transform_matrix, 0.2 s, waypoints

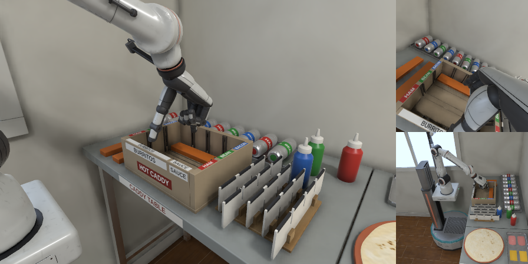R 493 -73 1030, -14 21 -97, 99 0 -14, 96, tips 21 -13 176, 23 147 177, 1 61 104, -16 57 94, -31 55 85. Base. Camera 96 -541 1263, 67 64 -36, 69 -73 -1
matrix: 0.027 0.990 -0.136 0.493 0.977 0.003 0.213 -0.073 0.211 -0.139 -0.968 1.030; gripper: 0.096; thumb: 0.021 -0.013 0.176; index: 0.023 0.147 0.177; middle: 0.001 0.061 0.104; ring: -0.016 0.057 0.094; little: -0.031 0.055 0.085
base: 0.000 0.000 0.000

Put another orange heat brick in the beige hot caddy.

matrix: -0.052 0.988 -0.145 0.495 0.974 0.082 0.210 -0.058 0.220 -0.130 -0.967 1.031; gripper: 0.078; thumb: 0.021 0.003 0.177; index: 0.022 0.136 0.178; middle: 0.002 0.062 0.105; little: -0.030 0.055 0.085
